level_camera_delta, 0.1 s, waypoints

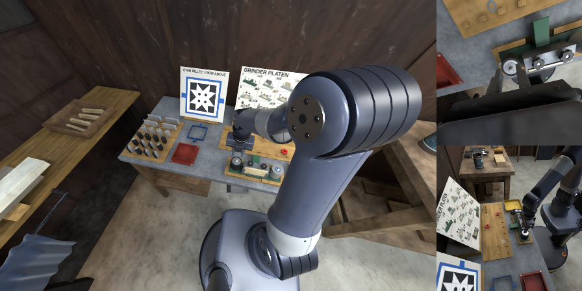R 92 578 373, 0 100 0, 97 0 -23, 30. Base. Camera 703, 0 81 59, 100 0 0

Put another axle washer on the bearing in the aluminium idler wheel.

R504502520499500501500
